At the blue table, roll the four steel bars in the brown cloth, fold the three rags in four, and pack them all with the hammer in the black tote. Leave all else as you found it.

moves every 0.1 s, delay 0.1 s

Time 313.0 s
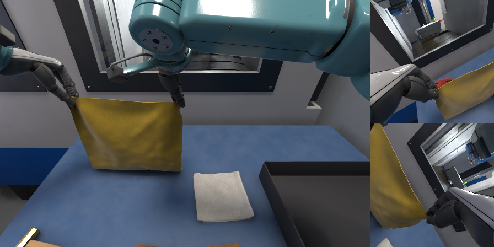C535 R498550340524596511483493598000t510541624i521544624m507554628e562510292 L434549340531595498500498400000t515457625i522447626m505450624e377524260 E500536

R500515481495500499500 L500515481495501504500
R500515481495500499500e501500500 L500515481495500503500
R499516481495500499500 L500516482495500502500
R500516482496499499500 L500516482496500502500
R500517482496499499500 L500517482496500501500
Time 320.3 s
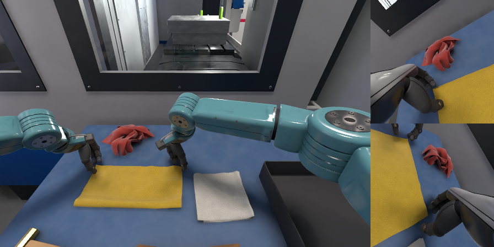C535 R498606346522595479451529582038t515520625i521573626m504573626e562543299 L430605344517598488522485404038t516480624i521427625m504427625e382537271 E500536

R501494502502499501500 L499495503501501500500
L499498502
L500499501
hold
hold
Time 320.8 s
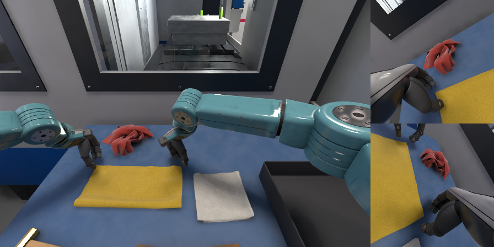C535 R498604347522596482449527582038t515520625i521573626m504573626e563542299 L429603346517598489521486403038t516480624i521427625m504427625e382537271 E500536

R499499499500499500500 L501500500501503501500
R498498498500498501500 L503499500501506501500
R496496496501496502500 L504497500501509501500
R495495495501495503500 L505495501501511501500
R493494493501493503500 L507494501502514501500
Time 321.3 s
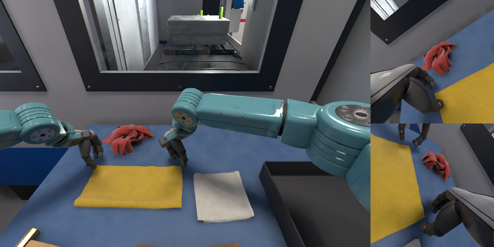C535 R497602345520597484444525579038t515520625i521573626m504573626e564542299 L431602346514598489509488401038t516480624i521427625m504427625e382537270 E500536

R492494492501492504500 L509494501503517501500
R492494492501492504500 L508494501503519501500
R493494492501492504500 L508493501502519502500e501497501
R492493492501491504500 L508493501502518502500e502495502
R492493492501491504500 L509493501502518502500e502496502
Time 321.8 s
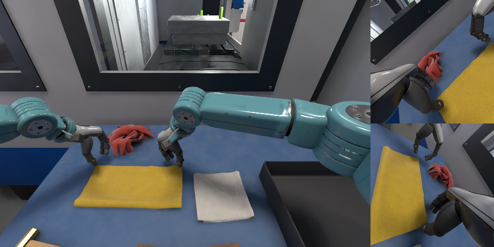C535 R492599341515598489431519570038t515520625i521573626m504573626e568542299 L435599346507599490477492403038t516480624i521427625m504427625e382536271 E500536

R492493492502492504500 L509493501502519501500
R492494491502492504500 L509494501502519501500
R491495491501491504500 L509496500503519501500
R490497491500490504500 L510497500503519501500
R488499490500490503500 L512499499502518501500
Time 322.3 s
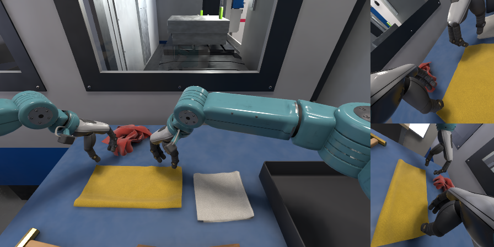C535 R487596337510599493420512558038t515520625i521573626m504573626e569542299 L440596347502600493445495417038t516480624i521427625m504427625e383536273 E500536

R486500488501490503500 L513500499501518500500
R485502487501489503500 L513502498501519500500
R484504487501488502500 L514504497502519500500
R483505487500488502500 L515505497502519499500e507504508
R483505486500488502500 L514506497501519499500
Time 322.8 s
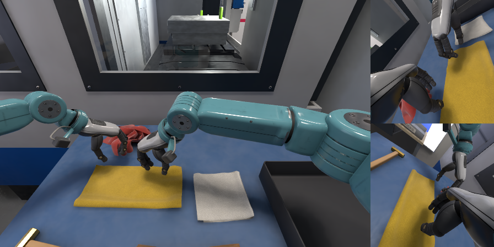C535 R479597330506600496409507541038t515520625i521573626m504573626e566546299 L447597346500600496420498440038t516480624i521427625m504427625e387539276 E500536

R483505486501488502500e490504500 L515505498501519500500
R483505486501488502500e489503500 L515505497501518500500
R483505487501488502500 L515505497502518499500
R483506487500489502500 L514506497502519499500
R482505487500489502500 L514505497501519500500
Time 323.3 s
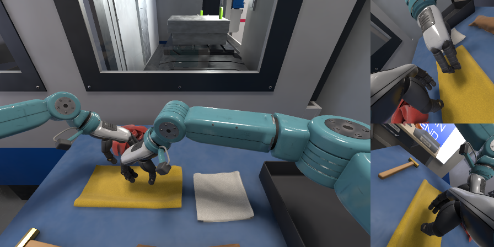C535 R470600323504600499402504520038t515520625i521573626m504573626e560549299 L455600344500600498404500470038t516480624i521427625m504427625e392543282 E500536

R483505486500488502500 L514505497501518500500
R485504488501489502500 L513504497501516500500
R488504490501492502500 L510504498501513500500
R491503493500494501500 L508503499501510500500
R494502495500496501500 L506502499500507500500
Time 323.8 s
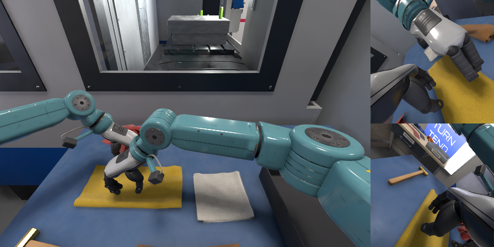C535 R463602318501600500400501503038t515520625i521573626m504573626e555552298 L461602343500600500400500497038t516480624i521427625m504427625e399546286 E500536

L503501500500504500500
R499500499500499500500
hold
hold
R500505500 L499505500
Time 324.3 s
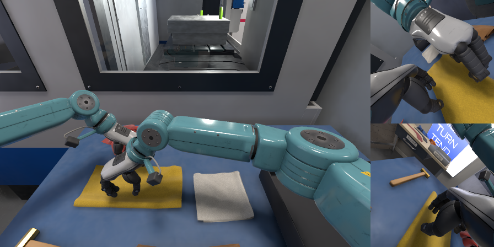C535 R462602317500600500400500500038t515520625i521573626m504573626e554553298 L462603343500600500400500501038t516480624i521427625m504427625e400547287 E500536

R500511501 L499510500
R499514501 L499513500
R499514501 L499513499
R500513500 L499513499e500502500
R500512500 L500512500500499500500
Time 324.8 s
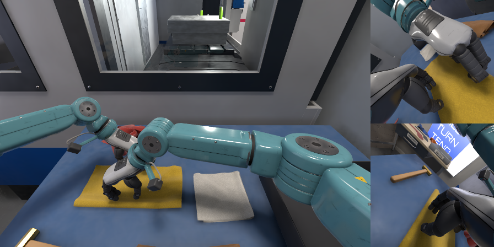C535 R461609317500600500400500500038t515520625i521573626m504573626e553556297 L461609343500600500400500501038t516480624i521427625m504427625e400549287 E500536

R500508501 L500507500
hold
hold
hold
R500500500500500501500
R500501500 L500501500
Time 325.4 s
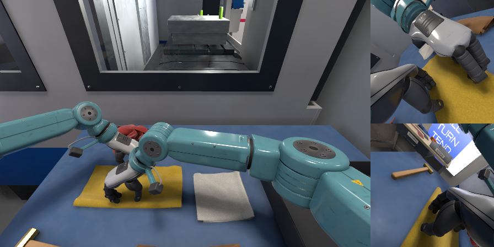C535 R461611317500600500400500501038t515520625i521573626m504573626e553558297 L461610343500600500400500500038t516480624i521427625m504427625e400550287 E500536

R500503500 L500503500
R500504500 L500504501
R500504500 L500504500
hold
L500502500
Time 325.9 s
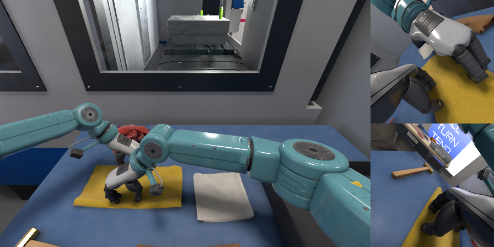C535 R461612317500600500400500501038t515520625i521573626m504573625e553558297 L461611343500600500400500500038t515480624i521427625m504427625e400550287 E500536

hold
Lm500499501
Rt500505500i500497500m500497500 Lt500497500i500502500m500502500
Rt500507500i500495500m500495500 Lt500495500i500504500m500504500
R500503500i500494500m500495500 L500503500m500504500
Rt500506500i500494500m500495500 L500504500t500496500i500504500m500504500
Rt500506500i500494500m500495500 Lt500496500i500504500m500504500
Rt500506500i500494500m500495500 Li500504500m500504500
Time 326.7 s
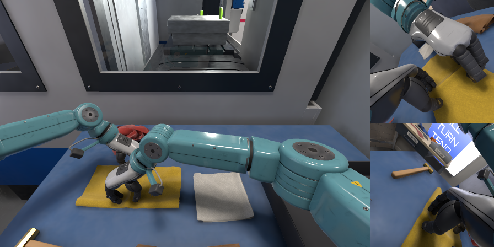C535 R461612317500600500400500501026t515526625i521567626m504567625e553558297 L461611343500600500400500500029t515476624i521431625m504432625e400551287 E500536

Rt500506500i500494500m500495500 Lt500496500i500504500m500504500
R500504499t500506500i500494500m500495500 Lt500496500i500504500m500504500
Rt500506500i500494500m500495500 Lt500495500i500504500m500504500
Rt500507500i500493500m500495500 Lt499495500i500504500m500504500
Rt501507500i500493500m500494500 Lt499495500i500504500m500504500
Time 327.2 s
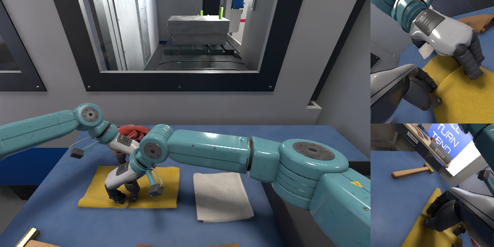C535 R461611317500600500400500501010t514533625i521558626m504559626e553558297 L461611343500600500400500500019t516471624i521437625m504438625e400550287 E500536

Rt501507499i500493499m500494500 Lt499495500i500504500m500504500
R501504500t501508499i500492498m500494499 Lt500494499i500504500m500504500
Rt501503499i500492498m500494499 Lt500494499i500505500m500504500
Ri500497499m500494499 Lt500499499i500505500m500505500
Rm500494499 Li500506500m500505500
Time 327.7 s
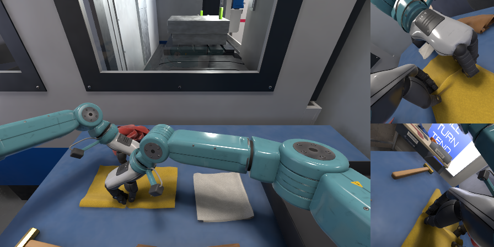C535 R461611317499600500400499501001t514536626i522552626m504553626e553558297 L462611343500600500400500500012t515468625i521442626m504442626e400550287 E500536

Rt501510497i499494498m500498498 Li500507500m500506500
Rt502522493i498488496m501495497 Li500508499m500506500
Rt504533487i498482492m501491495 Lt500498500i500503499m500506499
Rt505536484i498479489m501489494 Lt500493499i500507498m500503499
R500504501 Lt501481495i499513495m500506497
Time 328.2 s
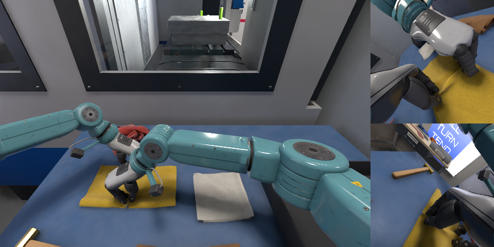C535 R461611317499600500400499501000t514536625i520551626m504552626e553558297 L462611343501600500400501500008t516471625i521449626m504448626e400551287 E500536

Lt502470489i498519491m500509495
Lt503469487i497521490m501510495
Lm501509495
L498505500
Lt503472488i497521489
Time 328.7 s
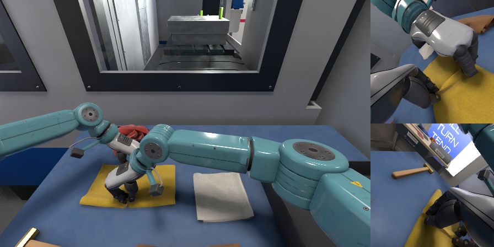C535 R461611317499600500400499501000t514537625i521551626m504552626e553558297 L462611343501600500400501500000t516465624i521451625m505450625e400550287 E500536

Lt503471488m500509495
Li497522489
Lm500510495
L498505500
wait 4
R500502500 L498503500
R500500500 L498501500
R500497500 L498499500
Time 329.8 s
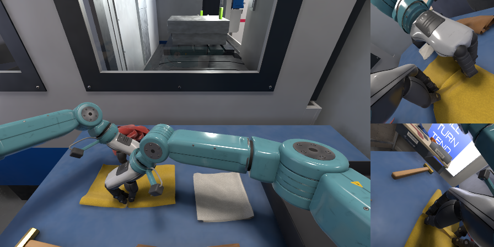C535 R461611317500600500400500501000t514537625i521551626m504552626e553558297 L461611343500600500400500500000t516464624i521450626m504451625e400550287 E500536

R501494500 L499496500
R501491500 L499492500m501510495
R500489500500500499500 L499489501
R500488500 L499488501
R500488500 L500489500500501500500t502471487
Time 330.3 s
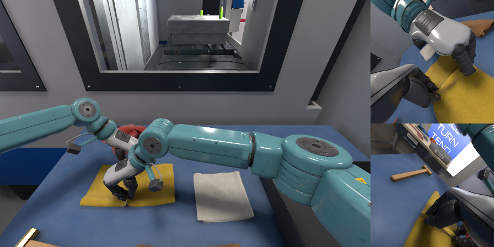C535 R461606317501600500400501501000t514537625i521551626m503552626e553556298 L461606343500600500400500500000t516464624i521450626m504451625e399548287 E500536

R500489500 L500490500
R500491500 L500492501
R500494500 L500494501
R500496500 L500496500
R500498500
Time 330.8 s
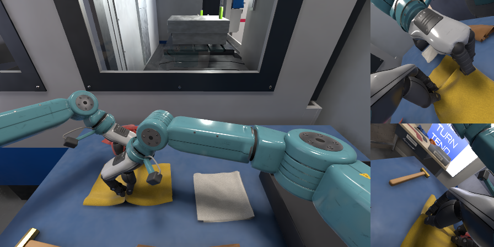C535 R461602317501600500400501501000t514537625i521551626m503552626e553553298 L461602343500600500400500501000t516464624i521450626m504451625e399547287 E500536

L500499500
hold
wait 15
R500496500 L499496500
R500492499 L499492499500500501500
R499487499 L500487499
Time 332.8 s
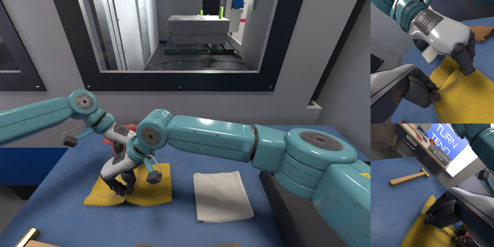C535 R461601317501600500400501500000t514537625i521551626m503552626e553553298 L461601343500600500400500501000t516464624i521450626m504451625e399546287 E500536

R499482499 L500483499e499489500
R499477498 L500477499e498486498
R499474497 L499473497e498486499
R497472497 L498472497
R496473496500499500500e498482500 L497473497
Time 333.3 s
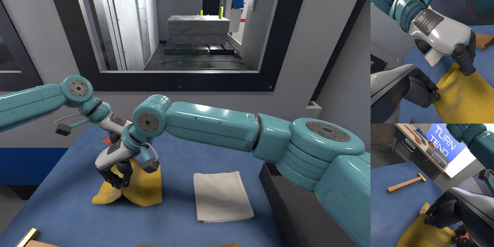C535 R461590316500600500400500501000t514537625i521551626m503552626e553546299 L461590342499600500400499501000t516464624i521450626m504451625e398540286 E500536

R495473496e497477500 L496473497
R494474495e496474499 L495473496
R494477495e495475498 L494477496
R494480496e496477497 L494481496
R495486497e498485497 L495485497
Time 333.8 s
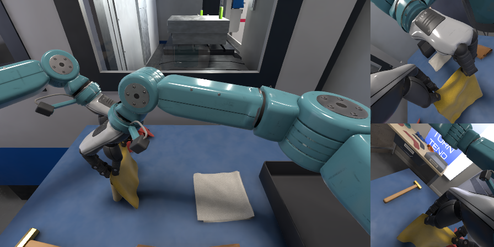C535 R458577314500600500400500500000t514537625i521551626m503552626e550534298 L458577340499600500400499501000t516464624i521450626m504451625e396534284 E500536

R497490498 L497490498
L499495499
R499498500
hold
R500500500
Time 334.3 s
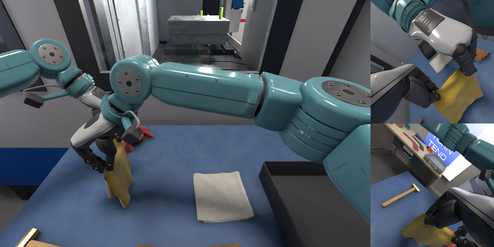C535 R457573313500600500400500500000t514537625i521551626m503552626e549532298 L457573339499600500400499501000t516464624i521450626m504451625e395533284 E500536

hold
hold
hold
hold
hold
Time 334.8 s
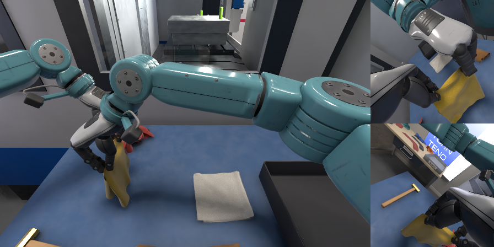C535 R457573313500600500400500500000t514537625i521551626m503552626e550532298 L457573339499600500400499501000t516464624i521450626m504451625e395533284 E500536

hold
hold
hold
hold
hold
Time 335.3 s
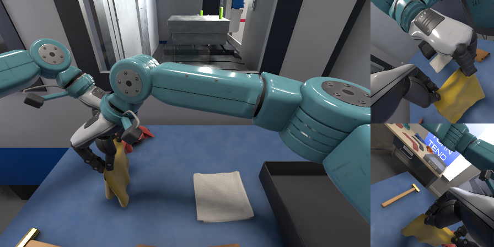C535 R457573313500600500400500500000t514537625i521551626m503552626e550532298 L457573339499600500400499501000t516464624i521450626m504451625e395533284 E500536

hold
hold
hold
hold
hold
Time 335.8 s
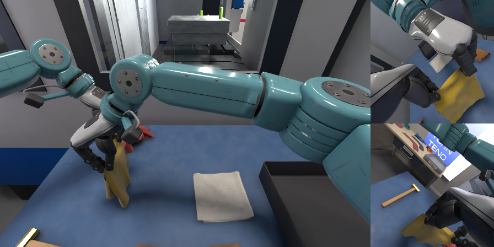C535 R457573313500600500400500500000t514537625i521551626m503552626e550532298 L457573339499600500400499501000t516464624i521450626m504451625e395533284 E500536

hold
hold
hold
hold
hold
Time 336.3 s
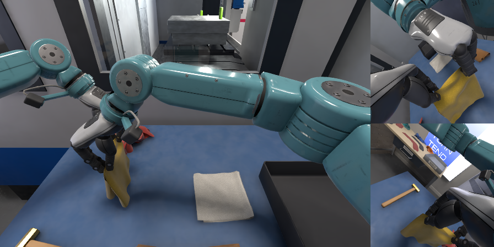C535 R457573313500600500400500500000t514537625i521551626m503552626e550532298 L457573339499600500400499501000t516464624i521450626m504451625e395533284 E500536

hold
hold
hold
hold
hold
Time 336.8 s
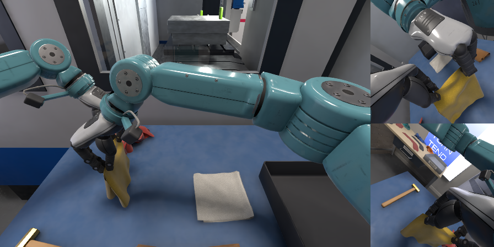C535 R457573313500600500400500500000t514537625i521551626m503552626e550532298 L457573339499600500400499501000t516464624i521450626m504451625e395533284 E500536

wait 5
R500505497 L500504498
R502509495500501501500 L501509495
R506513493 L505513494500499499500
R511515494 L511515494
R516514496 L516514496
R520511498 L520511498
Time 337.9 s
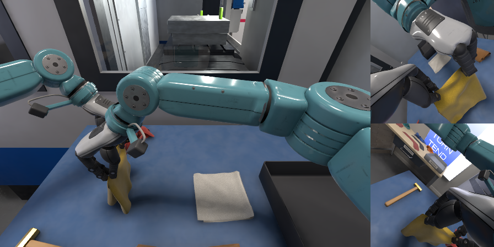C535 R460579311500600500400500501000t514537625i521551626m503552626e556535299 L460579337500600500400500500000t516464624i521450626m504451625e394536283 E500536

R523509499 L523509500
R524509500e525502501 L524509500e512500509
R524510500 L524509500e513501510
R524510500 L524509500e513502509
R522511500 L523511500e513503508
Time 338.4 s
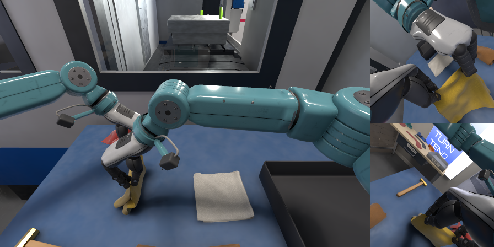C535 R472584310499600500400499501000t514537625i521551626m503552626e568537299 L472584336500600500400500500000t516464624i521450626m504451625e401537288 E500536

R521513500 L521513500e513504508
R520516500 L519516500e511506507
R519517500 L519518500
R518518500 L518518500
R518518500 L518517500
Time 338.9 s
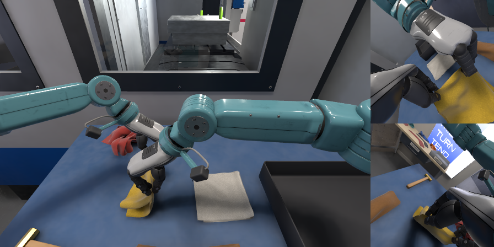C535 R483592310499600500400499501000t514537625i521551626m503552626e578541297 L483592336500600500400500500000t516464624i521450626m504451625e407540292 E500536

R518518500 L518518500
R518518500 L518518501
R517519500 L517519500
R517519499 L517519500
R517519500 L516519500
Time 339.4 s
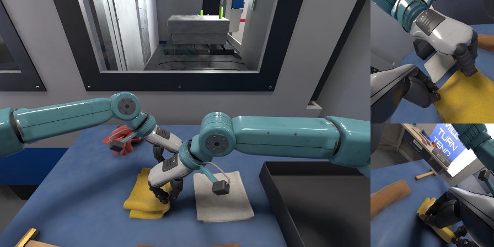C535 R492602310499600500400499501000t514537625i521551626m503552626e587547295 L493601336500600500400500500000t516464624i521450626m504451625e414545295 E500536

R517518500 L517518500e515506505
R514515500 L514515500
R510511500 L510510500
R505506500 L504506500
hold
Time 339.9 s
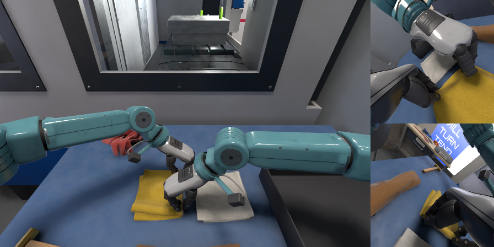C535 R499609310499600500400499501000t514537625i521551626m503552626e592551292 L500609336500600500400500500000t516464624i521450626m504451625e420548296 E500536

hold
L500500500
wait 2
Rt504529487i498482492m501493495 Lt502475490i497518491m501506496
Rt502512494i500499498m501504498 Lt500491497i499502498m501494499
Rt501492499i500514500m501512500 Lt499508500i499485500m501486500
Rt500486499i500519499m500515500 Lt499513501i500481500m500483500
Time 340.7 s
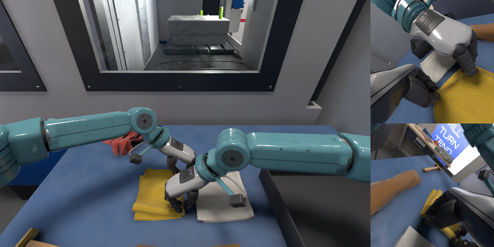C535 R500609310500600500400500501003t515538624i522555625m504557625e592551292 L500609336500600500400500500003t516463623i521446626m504445625e420548296 E500536

Rt501483500i499518499m500515500 Lt499517501i499481499m500485500
Rt500490500i499509500m500508500 Lt499510501i500490500
Rt500497500 Lt500503500i500497500m500496500
Li500501500
Lt500499500
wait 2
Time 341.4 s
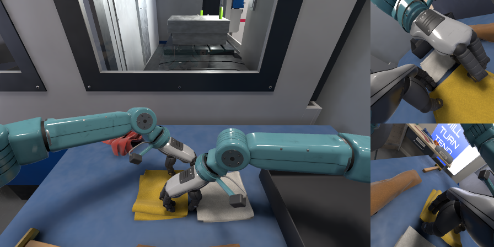C535 R500609310500600500400500501033t515523624i521571625m504571625e592551292 L500609336500600500400500500033t515477624i521430625m504430625e420548296 E500536

R501494500e502493500 L500494500
R503487501500501500500 L498488501
R505480501501502500500 L494480502500499500500
R506476501500503500500 L490476503500497500500
R509470503500504500500 L485470505500496500500
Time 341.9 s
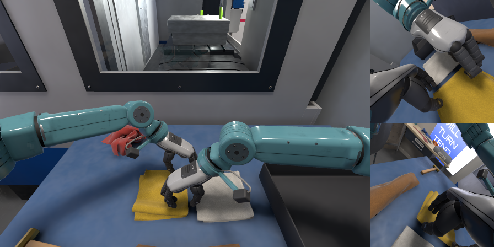C535 R501602311499600501400499503033t515523624i521571625m504571625e594546292 L497602337500600500400500498033t515477624i521430625m504430625e417544296 E500536

R511466503499505500500 L479468506500495500500e483481494
R514467505499507500500 L472470507500493499500e478482491
R516470506499508500500 L466474508500491499500e474486488
R519474507498508500500 L462479509500489499500e472490485
R521477507497509500500 L459483510500488498500e472493484
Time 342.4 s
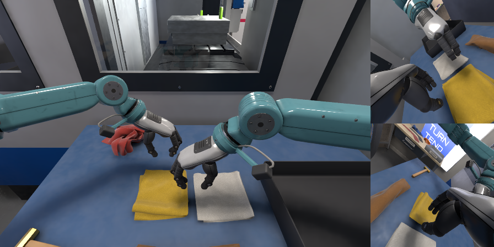C535 R509585313499600499401499516033t515523624i521571625m504571625e601538288 L482587341502600501401502484033t515477624i521430625m504430625e405536291 E500536

R522479507497510500500 L457486510500488498500e472495482
R522480508498510500500 L456488510500487498500e473497481
R523480508498510501500 L456488510501487498500e475498481
R523481508497510501500 L457489510501488498500e477498480
R521484507497509500500 L461490509501489498500e481498482
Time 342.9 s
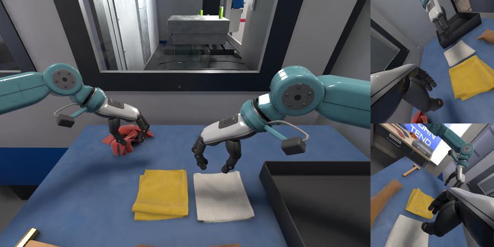C535 R521575317497600494406499534033t515523624i521571625m504571625e610534281 L459580346506600503408506461033t515477624i521430625m504430625e391535281 E500536

R517486506498508500500 L468492508500491498500
R512490505499506500500 L476494506500493499500
R509493503499504500500 L483496504500495499500
R505496502 L491497502
L497499500500499500500
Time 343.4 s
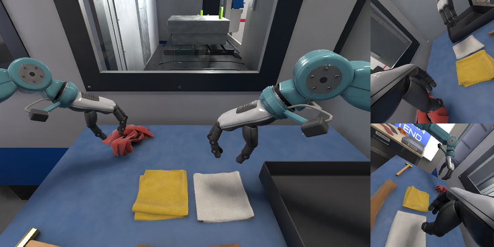C535 R527570319496600492410500543033t515523624i521571625m504571625e613532278 L447577349508600504413509451033t515477624i521430625m504430625e387535276 E500536

hold
hold
B500501500
B500508500
B500521500
B501535500
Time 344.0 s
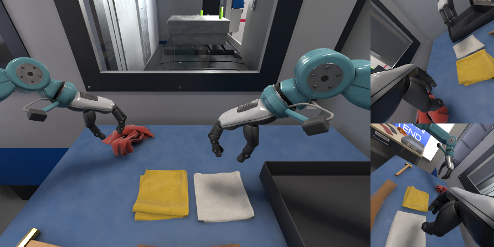C535 R527570319496600492409500542033t515523624i521571625m504571625e610532278 L447577349507600504413508451033t515477624i521430625m504430625e384535276 E500536

B501547500
B501556500
B501559500
B501558500
B501552501
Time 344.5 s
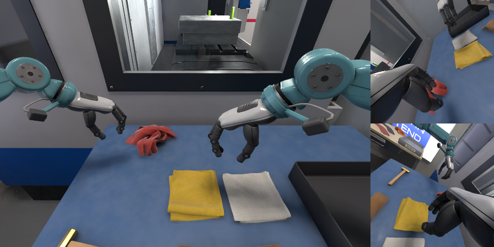C535 R527570319497600492409500542033t515523624i521571625m504571625e610532278 L448577349508600504413509451033t515477624i521430625m504430625e384535276 E500536

B501543500
B501531500
B501516500
hold
hold
